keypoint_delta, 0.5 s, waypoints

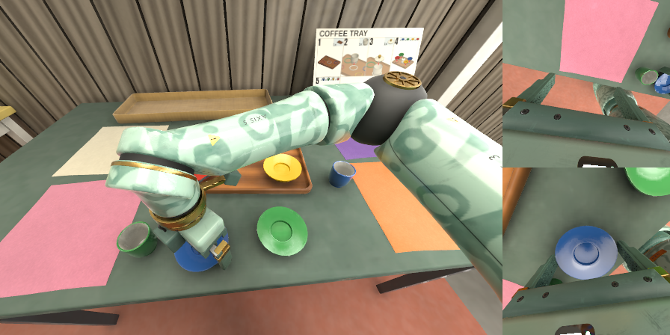R -95 336 123, 1 100 0, 81 -1 -59, 110. L -417 171 90, 0 100 0, 99 0 10, 110. Base. Head -6 46. Camera 353, 0 72 70, 100 0 0

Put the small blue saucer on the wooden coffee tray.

R500500500508500494491500506 L500500500 B500500500 E500500
